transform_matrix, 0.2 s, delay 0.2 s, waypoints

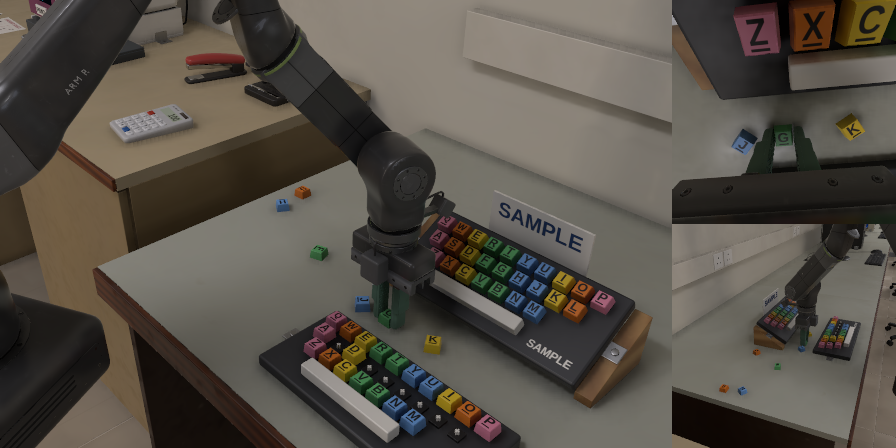R 383 -431 16, 0 0 -100, -45 -89 0, 22. Base. Camera -381 -640 654, 79 30 -53, 35 -94 0
matrix: 0.891 -0.454 0.001 0.383 -0.454 -0.891 0.004 -0.431 -0.001 -0.005 -1.000 0.016; gripper: 0.022
base: 0.000 0.000 0.000

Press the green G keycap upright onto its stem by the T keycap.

matrix: 0.895 -0.446 0.001 0.383 -0.446 -0.895 -0.002 -0.431 0.002 0.002 -1.000 0.022; gripper: 0.000
